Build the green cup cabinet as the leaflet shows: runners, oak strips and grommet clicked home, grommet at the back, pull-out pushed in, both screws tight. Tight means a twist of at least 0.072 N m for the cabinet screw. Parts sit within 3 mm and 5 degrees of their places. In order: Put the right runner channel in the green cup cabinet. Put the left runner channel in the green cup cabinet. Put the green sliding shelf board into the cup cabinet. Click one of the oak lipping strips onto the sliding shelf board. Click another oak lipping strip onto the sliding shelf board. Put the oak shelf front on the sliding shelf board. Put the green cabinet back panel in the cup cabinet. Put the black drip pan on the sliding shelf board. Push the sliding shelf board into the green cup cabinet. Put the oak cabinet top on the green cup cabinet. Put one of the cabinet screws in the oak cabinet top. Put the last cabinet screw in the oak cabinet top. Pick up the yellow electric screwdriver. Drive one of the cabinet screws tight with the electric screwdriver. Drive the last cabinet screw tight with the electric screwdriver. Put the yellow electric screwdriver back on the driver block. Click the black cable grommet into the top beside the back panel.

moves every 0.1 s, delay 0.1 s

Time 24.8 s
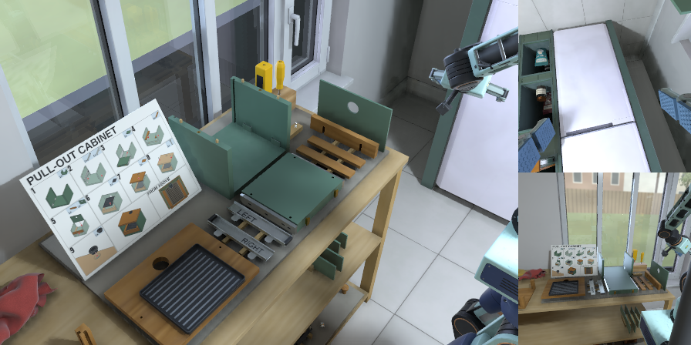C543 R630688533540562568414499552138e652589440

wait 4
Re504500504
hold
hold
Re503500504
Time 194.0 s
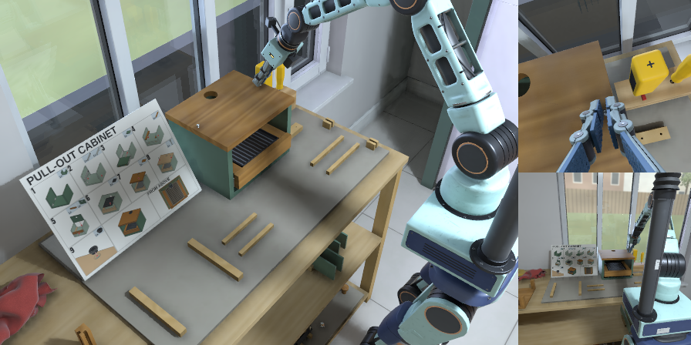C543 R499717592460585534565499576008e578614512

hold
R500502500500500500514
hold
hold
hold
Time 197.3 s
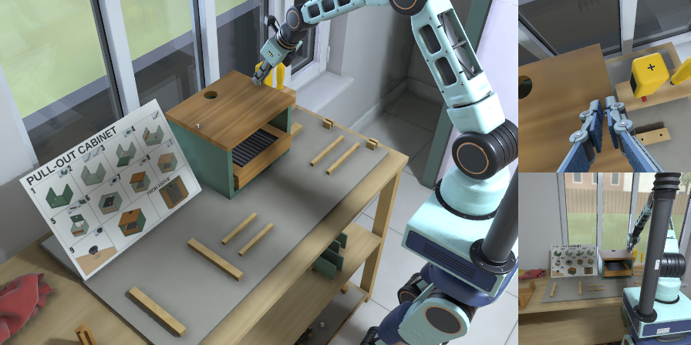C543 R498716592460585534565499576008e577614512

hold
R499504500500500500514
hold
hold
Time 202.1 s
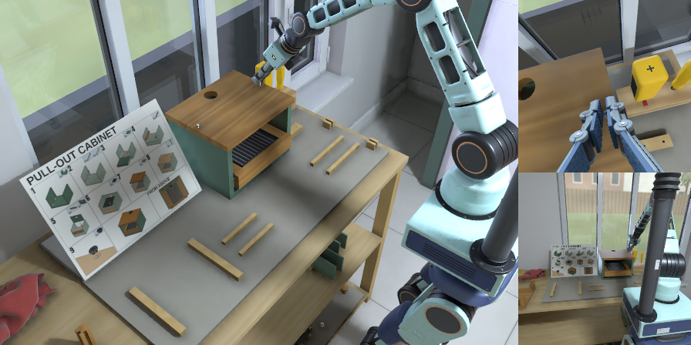C543 R498716592455581539565499576008e580612511

R499504500
hold
hold
hold
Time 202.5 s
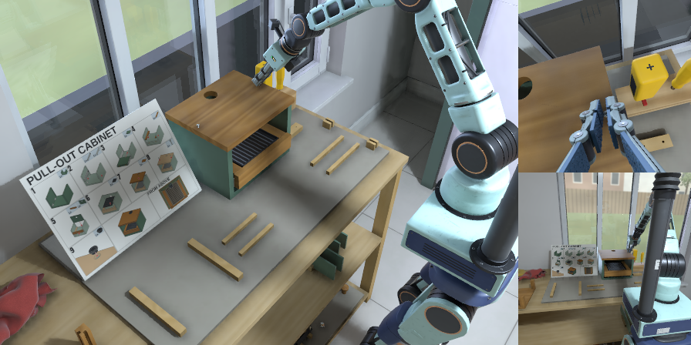C543 R498717592456581539565499576008e580612511

hold
R499500499500500501514
hold
hold
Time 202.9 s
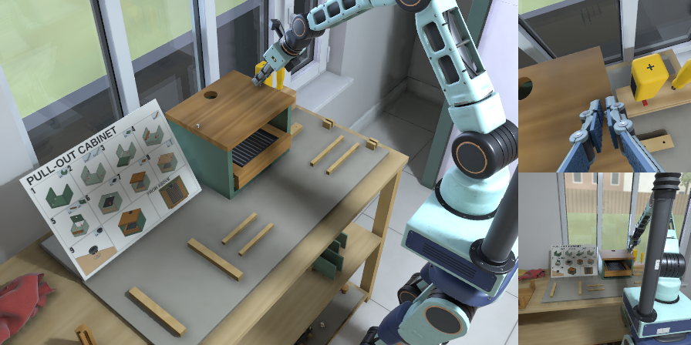C543 R498717592455580539565499576011e580612512

R500500501
hold
hold
hold
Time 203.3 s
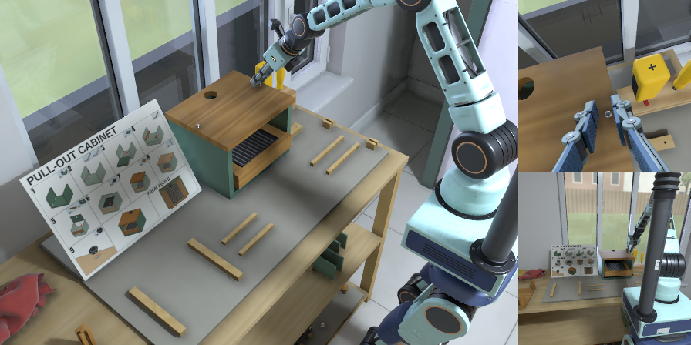C543 R498717592455580539565499576022e580612512

hold
R501497499
R503494499500500499536
R508490500499500499500
R513489504498500498500
R520495514496500496500
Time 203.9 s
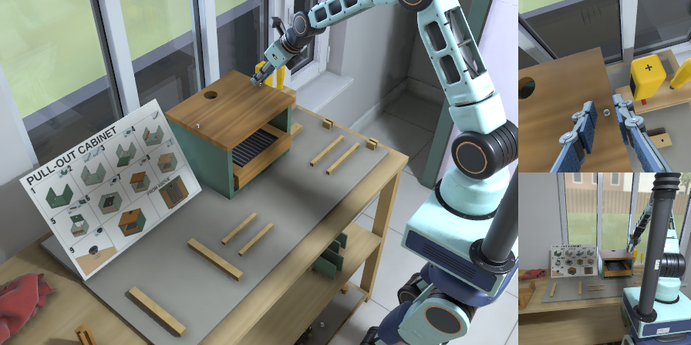C543 R499715591455581539565499576032e581611511

R523503523495500495500
R520514528495500495500
R514520527497500497500
R507519520
